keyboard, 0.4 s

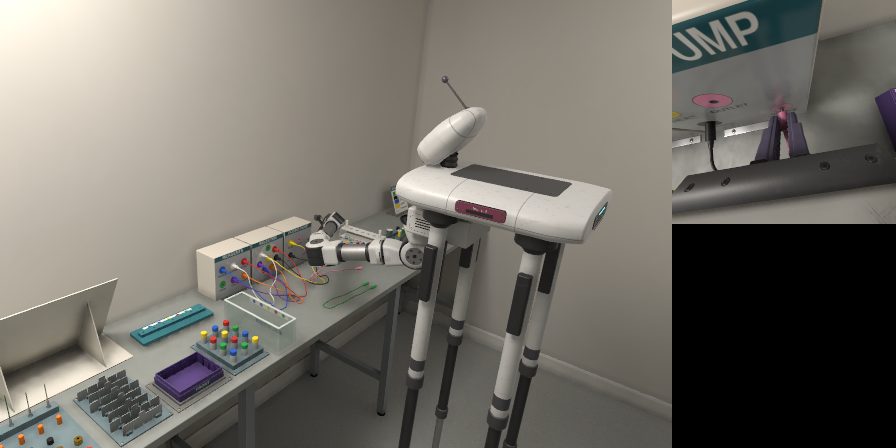R -72 896 2042, -50 78 39, 62 0 78, 11. Base. Camera 966, 2 35 94, 100 -6 0

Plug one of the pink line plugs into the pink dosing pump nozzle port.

> a7 w6 x11
